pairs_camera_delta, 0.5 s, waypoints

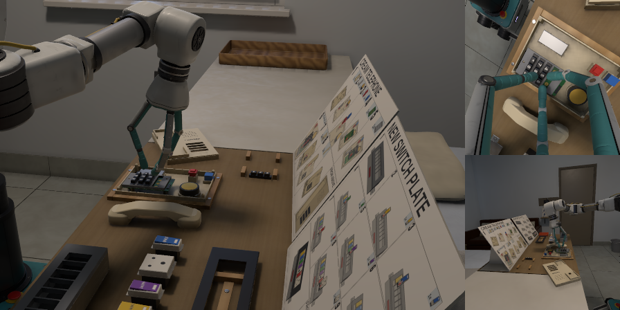R -167 24 1077, -25 87 43, 96 29 -2, 18, tips 0 -16 199, 13 7 199, -13 8 199. Camera 1295, 2 -92 -40

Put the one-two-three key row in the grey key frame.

position x=+64 y=-4 z=+24 rotation rx=+4.2 ry=-18.7 rz=-12.9 grip=+6 thumb thumb_x=+0 thumb_y=-2 thumb_z=+0 index index_x=+3 index_y=+2 index_z=+0 middle middle_x=-3 middle_y=+2 middle_z=+0
